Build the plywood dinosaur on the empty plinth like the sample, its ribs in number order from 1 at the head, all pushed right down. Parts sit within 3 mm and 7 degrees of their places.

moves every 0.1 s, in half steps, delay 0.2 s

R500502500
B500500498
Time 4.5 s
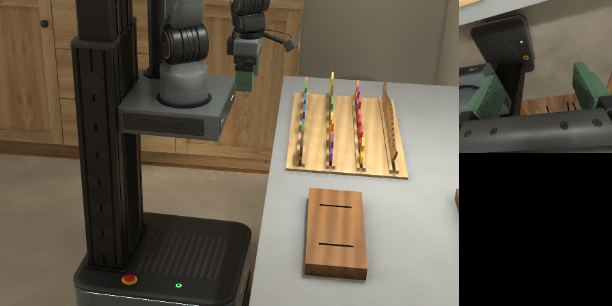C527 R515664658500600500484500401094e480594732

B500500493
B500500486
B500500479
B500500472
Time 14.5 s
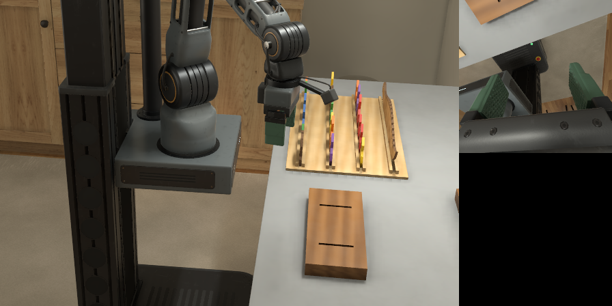C527 R531670601499600500465499406075e485593666

R520528567502538499460
R520528567502538499500
R519528570500538500500
R518528569500538500500
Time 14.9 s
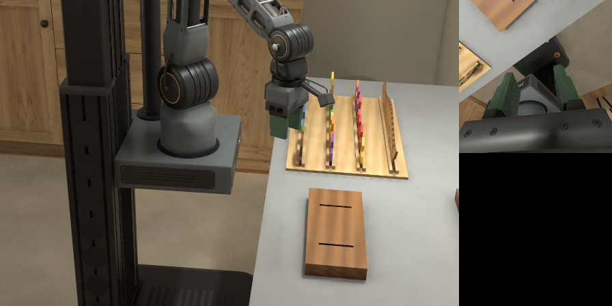C527 R535675614500600500443500418044e482593670

R520528567502538499500
R520528567502538499500
R518528569502538499500
R518528569502538499500
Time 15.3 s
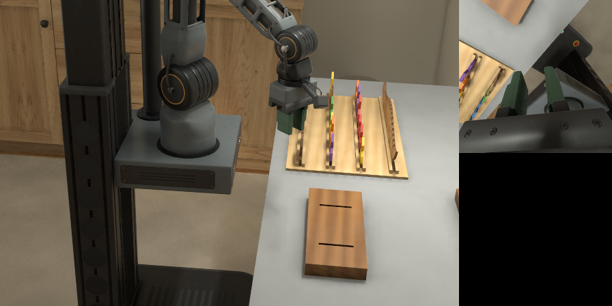C527 R539680629500600500422500438026e479593673

R520528567502538499500
R521528569500538500500
R519528570500540500500
R520528567502538499500
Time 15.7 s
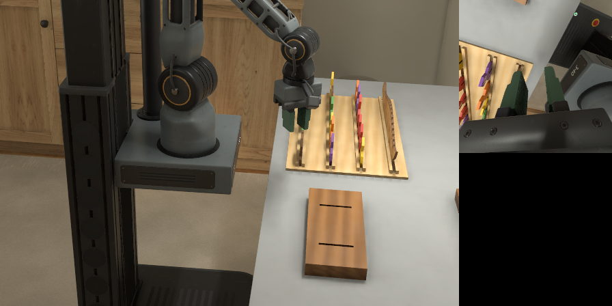C527 R543686644500600500407500462026e477593674

R520528567502538499500
R519528570503538500500
R520528567502538499500
R516524555500532500500
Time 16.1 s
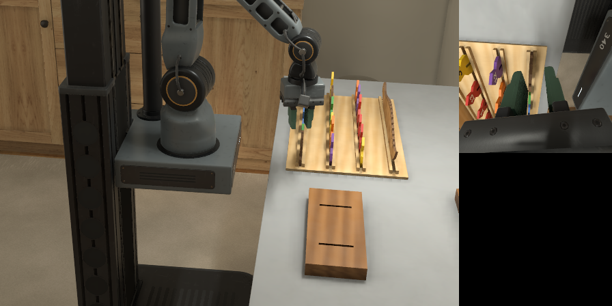C527 R547692658500600499400500490026e480593672

R512518541500524500500
R508510521502512499500
hold
hold
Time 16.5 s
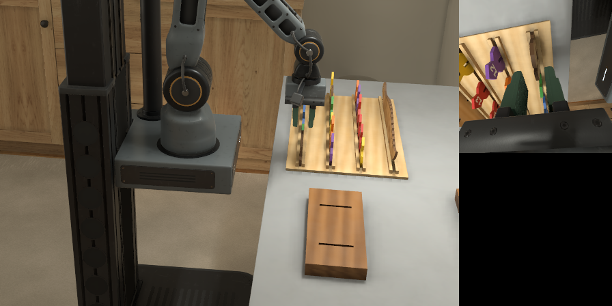C527 R550696669500600499401500512026e485593672

hold
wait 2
R502504499
hold
hold
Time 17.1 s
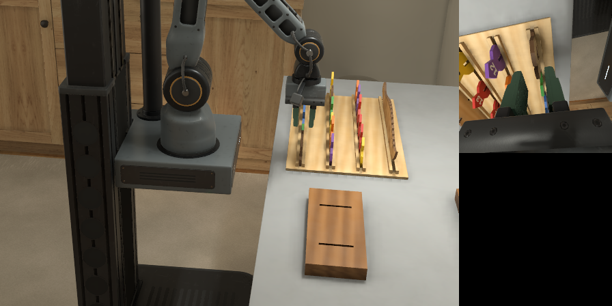C527 R550696669500600500401500512026e485593672

hold
R499516498500500500489
R499532498501500502500
R498546497
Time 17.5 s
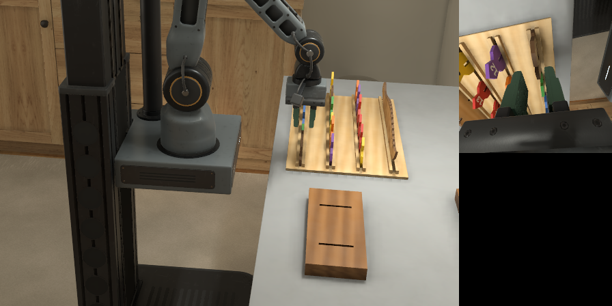C527 R550697669500600500401500512026e486593672

R498552497
R499548498
R500536500
R500520500
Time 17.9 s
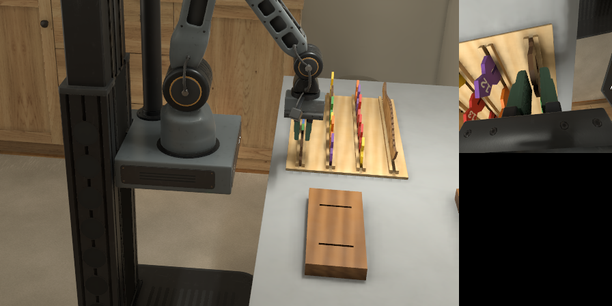C527 R550706669499600501401499512015e492594672

hold
hold
R500502500500500500485
hold
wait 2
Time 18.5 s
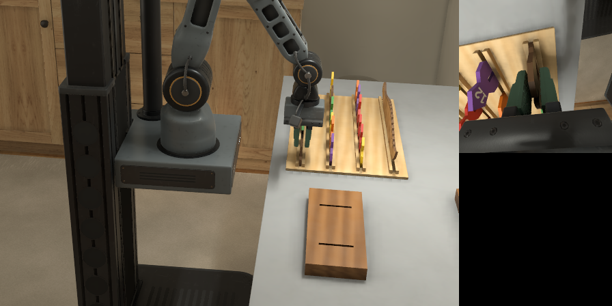C527 R550709669499600501401499512015e497595671

hold
hold
R500500500
R500486500
R500466500
